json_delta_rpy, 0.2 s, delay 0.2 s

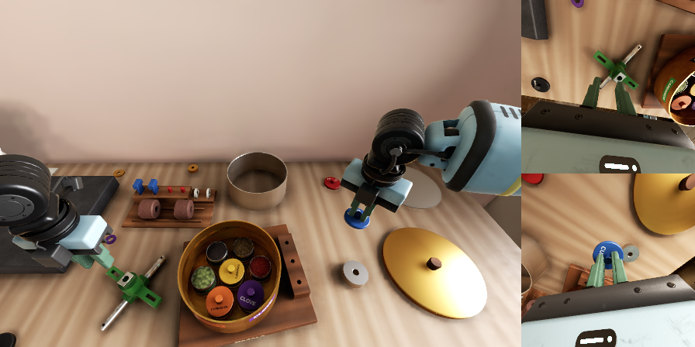R 465 -223 142, 0 -1 -100, -65 -76 0, 14. L 357 316 135, 0 -1 -100, 0 -100 1, 27. Base. Head 0 44. Camera 166 0 555, 72 0 -69, 0 -100 0

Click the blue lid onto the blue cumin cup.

{"right": {"position": {"x": -5.9, "y": 46.9, "z": -0.6}, "rotation": {"roll": 0.1, "pitch": 0.0, "yaw": 2.7}, "grip": 0.06}, "left": {"position": {"x": -9.1, "y": 45.9, "z": 0.6}}}
